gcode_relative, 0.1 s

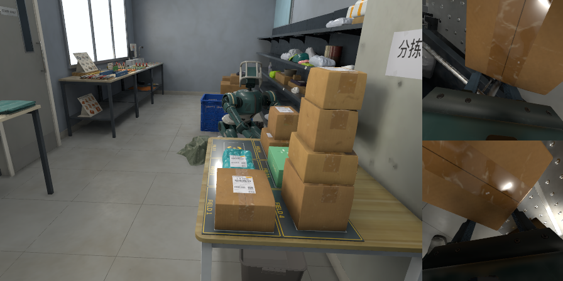R 481 -52 242, -3 -3 -100, 63 -77 1, 77. L 566 151 238, 38 2 -92, -92 8 -38, 44. Base. Camera 2244 -1322 1307, -87 37 -34, 39 92 3

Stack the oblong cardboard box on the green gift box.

T1 G91 G1 X0.0 Y0.0 Z0.0 A0.0 B0.0 C0.0 S71.9
T2 G91 G1 X0.2 Y0.3 Z0.4 A0.0 B0.0 C0.0 S44.0
